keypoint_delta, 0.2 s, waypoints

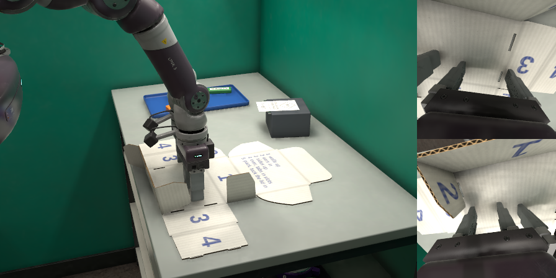R -53 563 922, -1 100 -1, -29 0 96, 46. L -73 571 1046, 0 100 0, -28 0 96, 90. Base. Camera 585, -2 43 90, 100 4 0

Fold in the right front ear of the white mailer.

R500514500501501501501500501 L498512499501500507500501497 B500500500
